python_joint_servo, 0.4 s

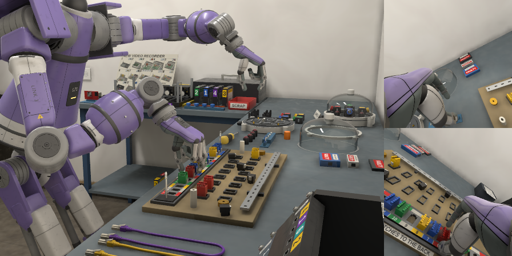R joints 41 23 -44 123 1 -94 50, 438 -67 49, 3 -1 -100, 100 -2 3, 21, tips 14 22 124, 15 70 126, 7 45 68, -10 42 60. L joints 118 71 -96 114 60 -70 62, 516 319 219, 0 0 -100, -97 -25 0, 19, tips 15 -23 125, 15 -70 125, 6 -43 74, -10 -40 66. Torso joints 471. Base. Camera 797 -1075 384, -33 92 -21, 94 33 0
right.servo_j([0.715, 0.402, -0.774, 2.148, 0.023, -1.648, 0.869])
right.gripper.move(0.021)
right.move_thumb(0.014, 0.022, 0.124)
right.move_index(0.015, 0.070, 0.126)
right.move_middle(0.007, 0.045, 0.068)
right.move_ring(-0.010, 0.042, 0.060)
left.servo_j([2.062, 1.247, -1.669, 1.983, 1.052, -1.230, 1.087])
left.gripper.move(0.019)
left.move_thumb(0.015, -0.023, 0.125)
left.move_index(0.015, -0.070, 0.125)
left.move_middle(0.006, -0.043, 0.074)
left.move_ring(-0.010, -0.040, 0.066)
torso.move(0.471)
base.move(0.000, 0.000, 0.000)

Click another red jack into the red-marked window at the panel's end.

right.servo_j([0.774, 0.408, -0.722, 2.180, 0.095, -1.712, 0.832])
right.gripper.move(0.020)
right.move_index(0.015, 0.071, 0.125)
right.move_middle(0.006, 0.045, 0.073)
right.move_ring(-0.010, 0.041, 0.065)
left.servo_j([2.063, 1.246, -1.668, 1.982, 1.052, -1.232, 1.087])
left.move_thumb(0.015, -0.023, 0.124)
left.move_middle(0.006, -0.044, 0.073)
left.move_ring(-0.010, -0.041, 0.065)
